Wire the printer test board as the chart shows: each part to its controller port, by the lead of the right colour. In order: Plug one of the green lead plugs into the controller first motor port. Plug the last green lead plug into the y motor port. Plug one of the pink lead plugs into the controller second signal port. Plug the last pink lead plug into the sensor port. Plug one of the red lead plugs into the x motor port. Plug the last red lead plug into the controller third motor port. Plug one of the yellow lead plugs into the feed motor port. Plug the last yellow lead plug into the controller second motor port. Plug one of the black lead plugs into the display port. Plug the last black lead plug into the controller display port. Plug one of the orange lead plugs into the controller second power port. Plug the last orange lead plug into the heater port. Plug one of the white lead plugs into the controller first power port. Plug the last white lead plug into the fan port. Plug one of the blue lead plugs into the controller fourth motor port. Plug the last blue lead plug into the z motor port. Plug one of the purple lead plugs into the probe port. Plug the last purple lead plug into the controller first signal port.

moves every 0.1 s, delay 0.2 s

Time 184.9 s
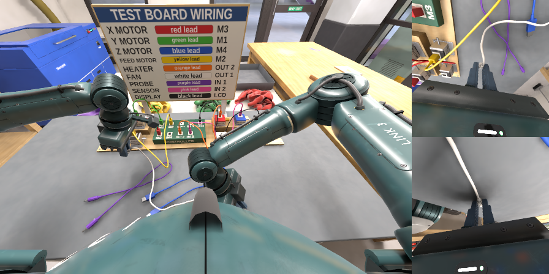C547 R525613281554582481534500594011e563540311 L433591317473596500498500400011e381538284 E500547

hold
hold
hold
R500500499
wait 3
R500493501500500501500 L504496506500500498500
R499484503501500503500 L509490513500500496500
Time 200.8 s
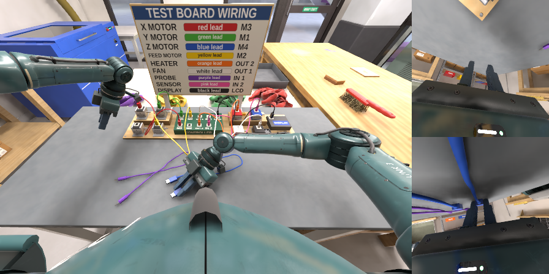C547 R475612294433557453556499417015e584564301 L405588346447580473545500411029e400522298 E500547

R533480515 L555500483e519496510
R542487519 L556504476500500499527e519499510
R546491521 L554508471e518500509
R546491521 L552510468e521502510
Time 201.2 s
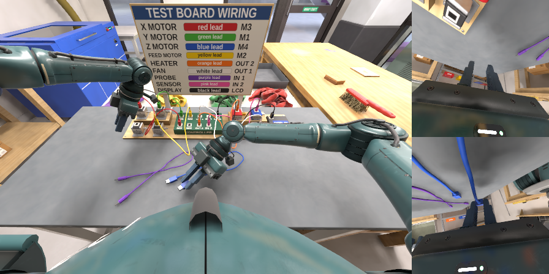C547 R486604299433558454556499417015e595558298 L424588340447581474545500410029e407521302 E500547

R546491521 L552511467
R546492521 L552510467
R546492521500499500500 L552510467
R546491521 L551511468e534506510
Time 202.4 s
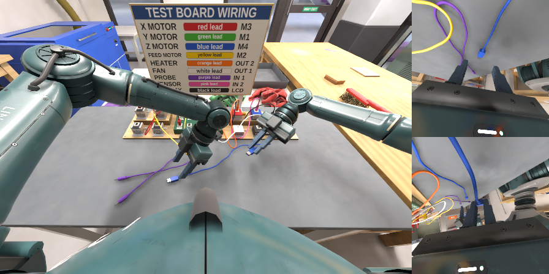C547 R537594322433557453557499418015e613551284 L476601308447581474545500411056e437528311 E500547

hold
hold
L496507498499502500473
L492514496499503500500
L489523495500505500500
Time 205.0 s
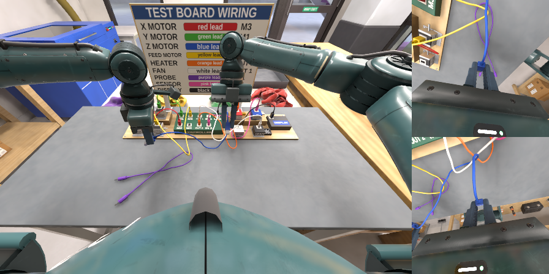C547 R511577334503595470600500509015e573530309 L452578323498600499522500402015e388520288 E500547

R465491514518471507500 L465488526504504482500e474513469
R468495519517471509500 L465488527503504481500e481511475
R472500525516470511500 L466490528503505481500e487511482
R476507530514470513500 L471496530502505481500
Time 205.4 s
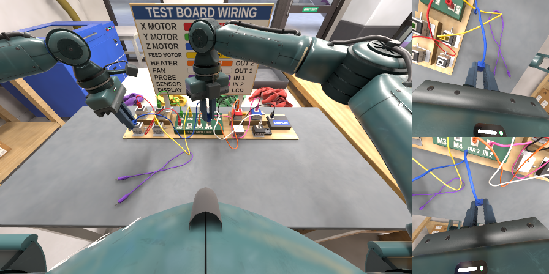C547 R496573341501600498585500553015e564526310 L436573335528596504515500401015e375527274 E500547

R480512534513470514500e505516501 L476502534502505481500
R482513536512470516500e504518502 L481508538502505481500
R482513534510470517500e502523502 L485513539502504481500
R484517530508470518500 L489518534501504481500
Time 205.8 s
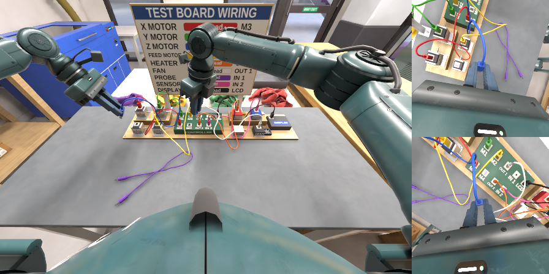C547 R485577357474596513547501588015e564532311 L424573352558581503507499400015e375532276 E500547

R487522524506471519500 L493522529501504481500
R492528517503475516500 L498527520500504484500
R496532511502480513500 L501531512500503488500
R498528505501488508500 L501527506500502493500
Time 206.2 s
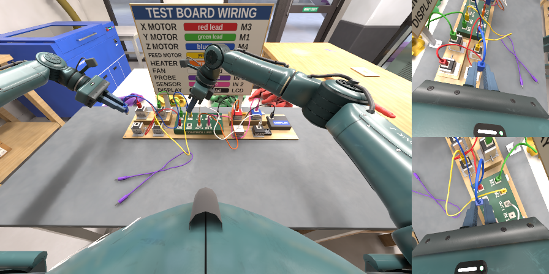C547 R481586366450586505512501599015e563546311 L422582362576564500501499400015e384542287 E500547

R499520501501495503500 L500520502500501497500
R500511500 L500511500
R501506500500500500500 L500506500
R500503500 L500503500
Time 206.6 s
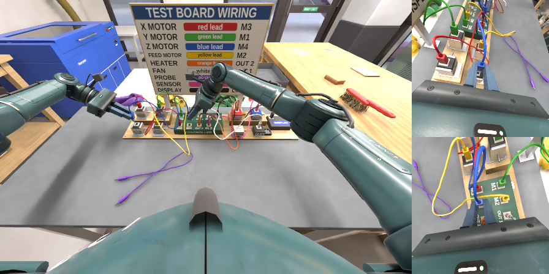C547 R480595367443582500501500600015e561553310 L422591364581559499499500400015e389548291 E500547

R500502500 L500502500
R500502500 L500502500
hold
R500501500
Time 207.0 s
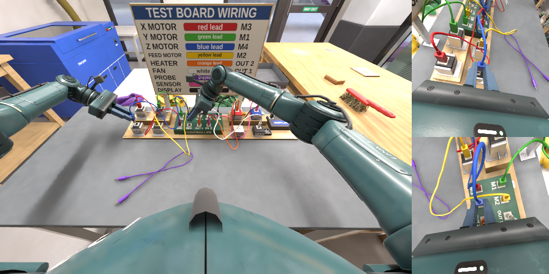C547 R480596367443582500501500600015e561554310 L422592364581559499499500400015e389549291 E500547

hold
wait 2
L500501501500500499500
L501504501501500497500
L502507501
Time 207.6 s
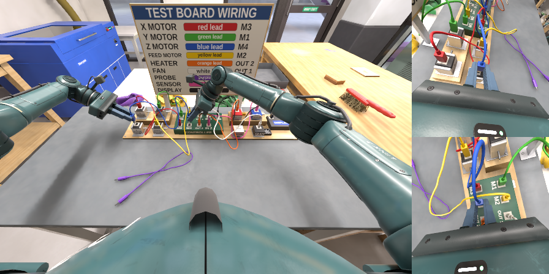C547 R480597367443582500501500600015e561554310 L422592364581559499499500400015e389549291 E500547

L501509501500500499500
L501511500
L500514500
L500515500
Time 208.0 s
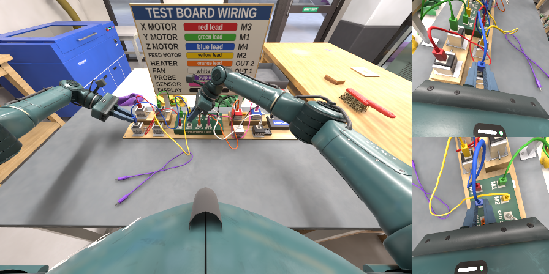C547 R480597367443582500501500600015e561554310 L423596365582557500499501400015e391551292 E500547

L500517500
L500518500
L500518500
hold
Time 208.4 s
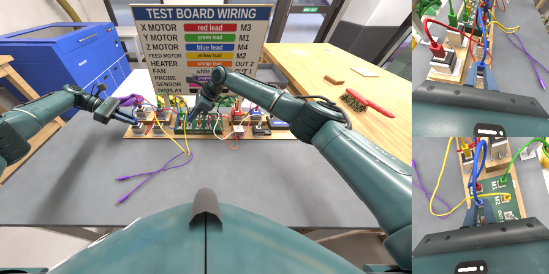C547 R480597367443582500501500600015e561554310 L422598365583555500499501400015e393554294 E500547

hold
R499503501
R498506501
R498509502
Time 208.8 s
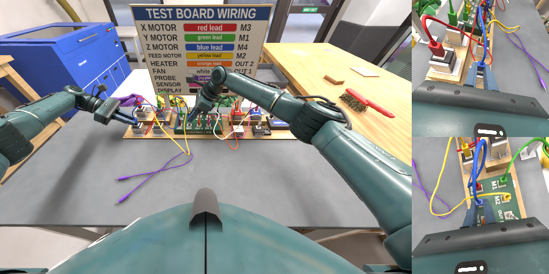C547 R480597367443582500501500600015e561554310 L422598365584555500499501400015e393554294 E500547

R499511502
R499512502
R499514502
R500516501
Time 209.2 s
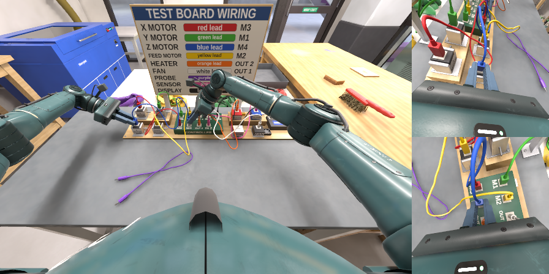C547 R480601368443582501501500600015e560556310 L422598365584555500499501400015e393554294 E500547

R500518501
R500520501 L501515500499500502500
R499519501
R500518501
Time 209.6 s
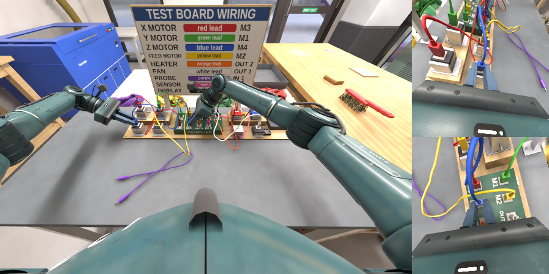C547 R480603368442581501501499600015e560558310 L422598366583555500500502400015e393554295 E500547

hold
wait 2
R500513500 L500511500
R500509500498500498513 L499508501498501502513
R501508500 L499507501
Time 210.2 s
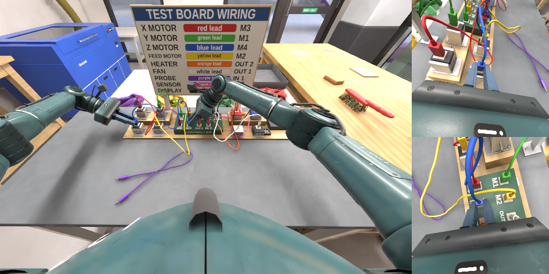C547 R480603368442581501501499600015e560558310 L422598365583555501500502400015e393554294 E500547

L500503501500500501500
hold
R500501501 L499500501
R503493501 L494493502499500501500
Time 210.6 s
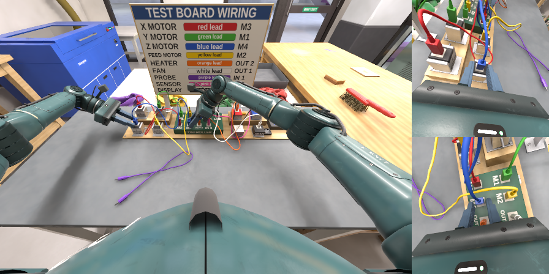C547 R480604367443582500501501600027e560558309 L422600365583556500499501400028e393554293 E500547

R508481500 L488484502498500501500
R511467500499500500500 L483472501
R513457500499502499500 L482463500500500501500
R510457499500508495500e514472503 L483461500500500506500
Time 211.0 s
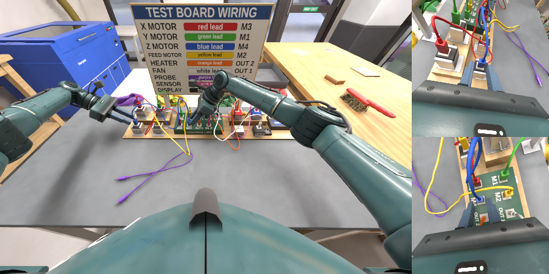C547 R483596367443582500501501600028e564555309 L418593365582557499499499400028e394551295 E500547

R506461496499515490500 L486466500500500513500
R502475490497522485500 L487479499500500519500
R499489483496528482500e497485500 L487493498500500523500e489476491
R497497479494531481500e483476503 L486501497500500525500e491477492
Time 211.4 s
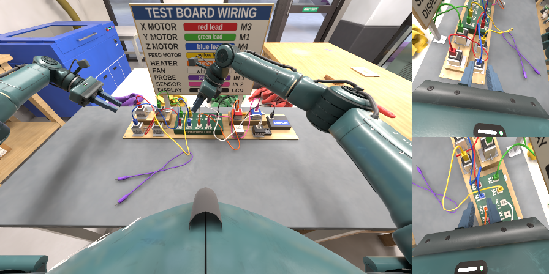C547 R486580365456589509522501597028e567542311 L411579365571571499499499400028e389540293 E500547

R496499476491533481500e475471502 L486502497501501526500
R496499474489533482500 L486502497501501526500
R495501473487533484500 L485503497500500525500
R494500474485533487500 L485501497500500525500
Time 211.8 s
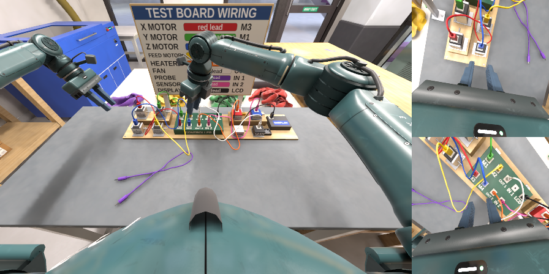C547 R485579354488599511565500576028e557533312 L405580363538592499500499400028e387532289 E500547

R492502474484533488500 L486500497501501525500
R488505477482532490500 L486500497501501525500
R483510480481532493500 L485500497500500526500
R480513483481532495500 L486499497500500526500e507487504
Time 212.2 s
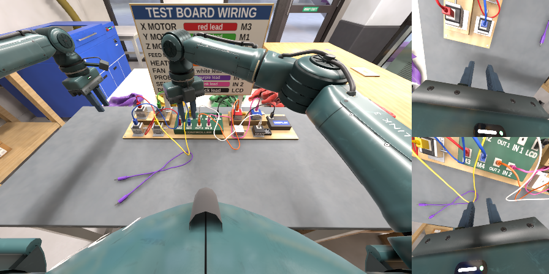C547 R481580343506599488594499535028e542533310 L399580362501600499500499400028e386527288 E500547

R479513484481533497500 L486498497500500525500
R478513484481533500500 L486497496500500525500
R477513485481532502500 L486497496500501525500
R476513487482532505500e507519501 L487497497500501525500
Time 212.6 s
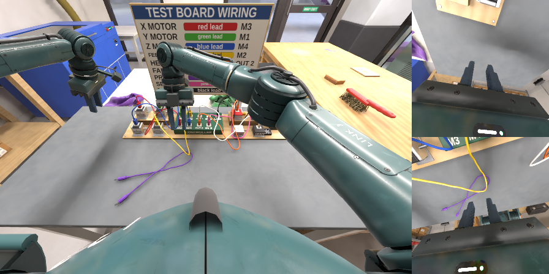C547 R472586335496591458599498486028e529540307 L392579360463593499501499400028e389522290 E500547

R475512488483532507500 L488497497500500525500
R480510491487526507500 L491496498500500520500
R486507494491518505500 L493497498500500514500
R492503497495510503500 L496499499500500507500
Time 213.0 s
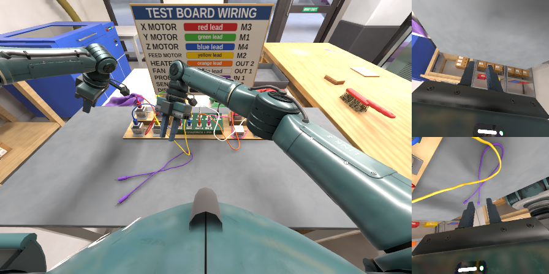C547 R461591330464575445582498443028e535549308 L387578359431572499500499400028e393521293 E500547

hold
hold
hold
hold
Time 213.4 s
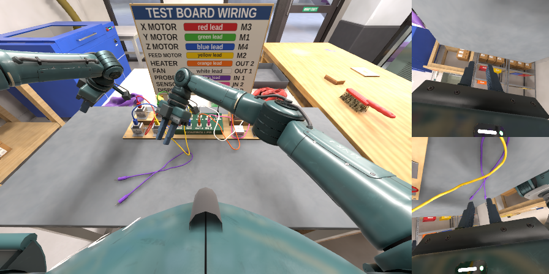C547 R460592330459573445579497438028e538552308 L386578358428570499500499400028e394521294 E500547

hold
L500501500
hold
L500501499500500501500
hold
L500500500
B500499501
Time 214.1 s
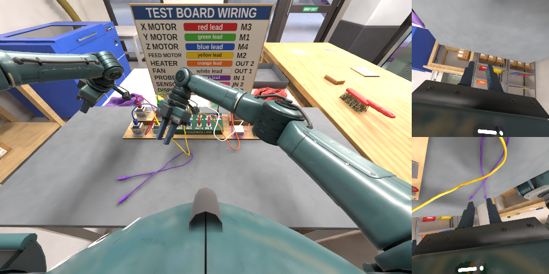C547 R460592330459573445579497438028e538552308 L386578358428569499501499400028e394521294 E500547

B500495509
B500487524
B500479540
B501474550
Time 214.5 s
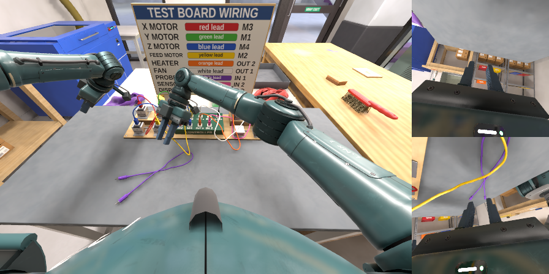C547 R460592330459573445579497438028e538552308 L386578358428569499500499400028e395521294 E500547

B501473554
B500475550
B500480539
B500488524
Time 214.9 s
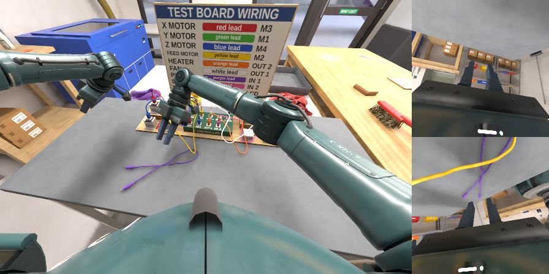C547 R460592330459573445579497438028e537552308 L386578358428569499500499400028e394521294 E500547

hold
hold
hold
hold
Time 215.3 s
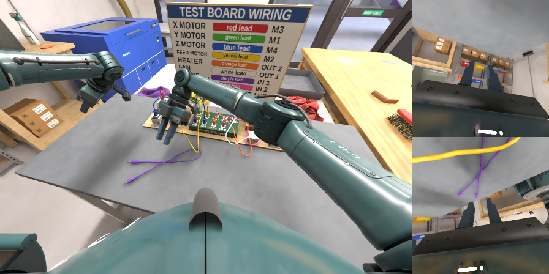C547 R460592330459573445579497438028e538552308 L386578358428569499500499400028e394521294 E500547

hold
hold
R493502493500502502528 L497496497501500501500
R485503485499505503500 L494491494501500502500
R472506472497509505500 L489484489501500504500
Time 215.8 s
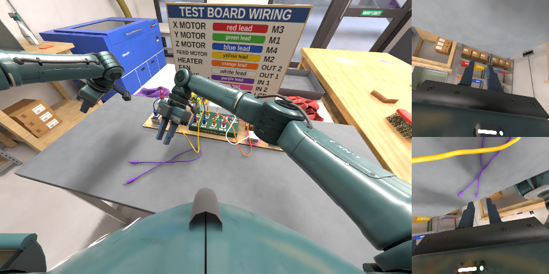C547 R459592328458573446578498437028e539553308 L386577358427569499500499400028e394521293 E500547

R462509462496512506500 L485478484500500507500
R459512458495514506500 L482474481500500508500
R462513461494514506500 L482474481500500507500
R473514473495511505500e501518494 L485479485500500506500
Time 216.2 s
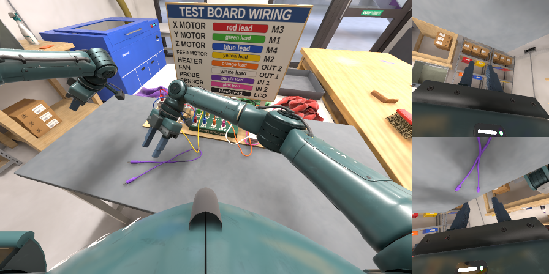C547 R444596314444566450567500425056e542563306 L380569352422562500500500400028e388517288 E500547

R484513486497507504500 L490485490500500505500
R494508495 L495492495
hold
hold
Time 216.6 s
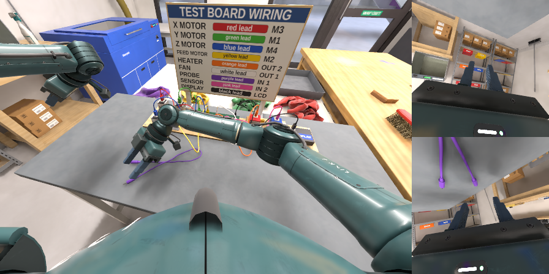C547 R436601306435560454558500418056e543569304 L375562347418557500500500400028e385515283 E500547

L500500500
R500501500500500500472
R497507500
R495515499
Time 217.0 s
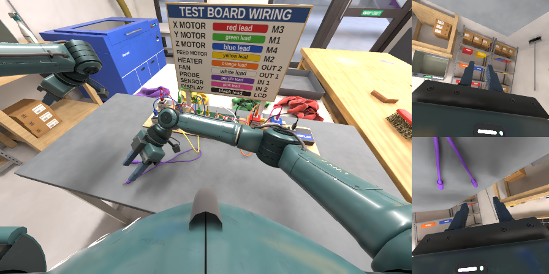C547 R436601306434560454558500418050e543569304 L375562347418557500500500400028e385515283 E500547

R493523498500501500500
R492529497
R494524498
R498515500501500499472
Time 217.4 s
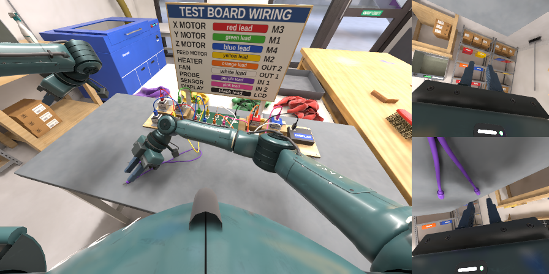C547 R433610305434560454557500418028e539573301 L375562347418557500500500400028e385515283 E500547

R500507500
R500503500500500500500
hold
hold
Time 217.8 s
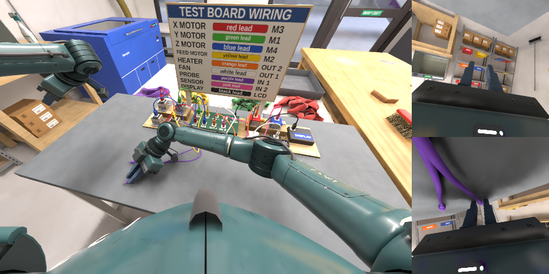C547 R432614305434560455557501418011e538575300 L375562347418557500500500400028e385515283 E500547

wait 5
L499499500
hold
hold
hold
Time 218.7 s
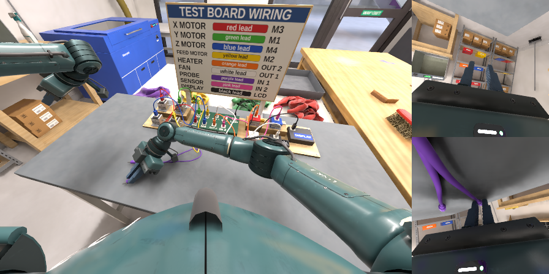C547 R432614305434560455557501418010e538575300 L375561347418557500500500400028e385515283 E500547

R501495498 L500501500
R502487497
R509477498
R519475499 L502501499
R530479499e533492509 L507504497
